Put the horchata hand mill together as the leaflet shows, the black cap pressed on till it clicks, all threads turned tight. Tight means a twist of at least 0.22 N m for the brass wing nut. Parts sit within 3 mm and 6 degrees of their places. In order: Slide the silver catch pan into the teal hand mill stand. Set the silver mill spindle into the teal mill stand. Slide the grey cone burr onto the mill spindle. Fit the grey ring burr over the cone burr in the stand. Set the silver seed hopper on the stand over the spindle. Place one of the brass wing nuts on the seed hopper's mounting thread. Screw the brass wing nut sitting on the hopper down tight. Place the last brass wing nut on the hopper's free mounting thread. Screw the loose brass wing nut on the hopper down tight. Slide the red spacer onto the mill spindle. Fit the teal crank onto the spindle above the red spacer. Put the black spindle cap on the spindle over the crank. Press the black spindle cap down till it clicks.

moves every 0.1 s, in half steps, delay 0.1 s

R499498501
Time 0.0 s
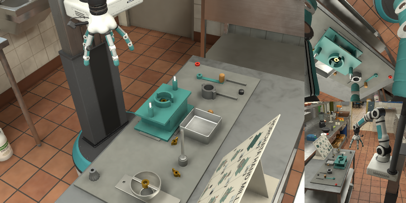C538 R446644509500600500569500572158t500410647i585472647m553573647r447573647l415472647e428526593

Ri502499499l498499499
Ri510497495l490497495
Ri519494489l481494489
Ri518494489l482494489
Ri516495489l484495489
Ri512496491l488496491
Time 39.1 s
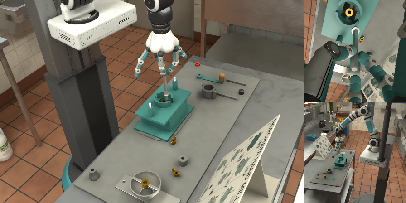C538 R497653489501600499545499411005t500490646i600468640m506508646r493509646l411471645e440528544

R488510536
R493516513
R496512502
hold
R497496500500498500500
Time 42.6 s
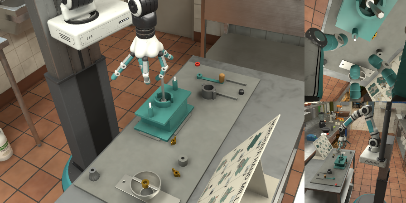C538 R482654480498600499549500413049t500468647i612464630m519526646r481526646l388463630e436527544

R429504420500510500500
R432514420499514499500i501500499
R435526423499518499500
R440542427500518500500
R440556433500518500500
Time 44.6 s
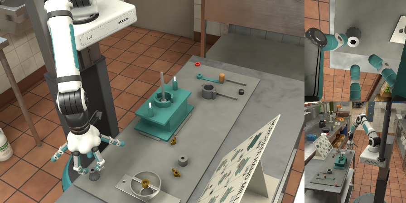C538 R433696426500600500523500403049t500468647i611464631m519526646r481526646l388463629e424560497

hold
hold
R503498503
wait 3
R496504504500492500500t500504500m498498500r502498500
R493512507500482500500t500505500m498497500r503496500
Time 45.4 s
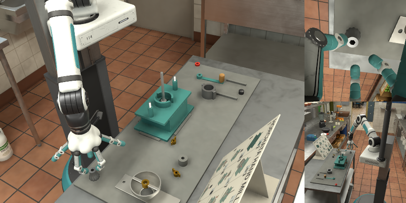C538 R434697426500600500523500403049t500468647i611464631m519526646r481526646l388463629e425560497

R493528507500480500500t500505500m498497500
R495542506500484500500t500505500m498496500r503496500
R497542506500490500500t500505500m498496500r503496500
R500530503t500505500m497497500r503496500
R500514503t500505500m497497500r503496500
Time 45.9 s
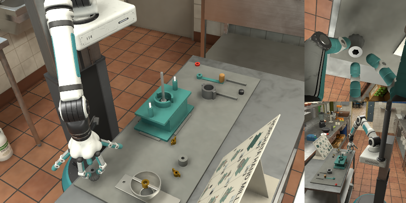C538 R433705427500600500537500407036t500475647i611464631m516521646r485521647l388463629e424565494

Rt500505500m497497500r503496500
Rt500505500m497496500r503496500
Rt500505500m497496500r503496500
Rt500505500m497496500r503496500
Rt500501499m500499499r501499499
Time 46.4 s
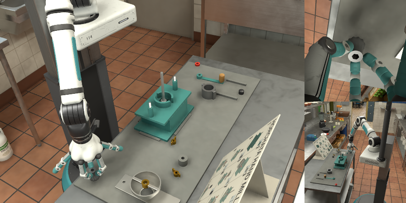C538 R433707427500600500537500407023t500482647i611464631m512517647r488516647l388463629e425566493

Rt500509495i500500499m496494496r505494496l502501502
Rt500516490i497501502m492488492r509488492l506502505
Rt500521486i495502504m489484489r511484488
R499496501t500520487i495502504r511485489l506502505
R499486501i496501503m489485490l506502505
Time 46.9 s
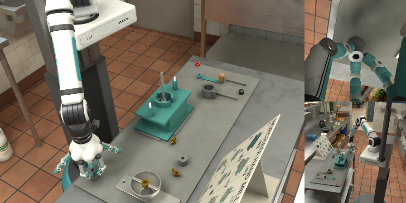C538 R433707427500600500537500407019t500485646i605466636m511516646r490514646l392465633e425567493

R502470504l506502505
R509450514r509485490l506502504
R521430525i501500500l506502504
R532420539500502500500l506502504
R541416550l507502504
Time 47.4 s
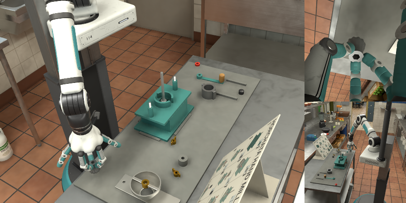C538 R435697430500600500537500407018t500485646i599468641m511516646r490514646l401468640e425559498

R544416552500502500500i499500500
R546418554i497501501
R547422558501502499500i496501502l503501502
R552428562501504499500t500519488i495502503l503501502
R556434563i494502503m490484490l503501501
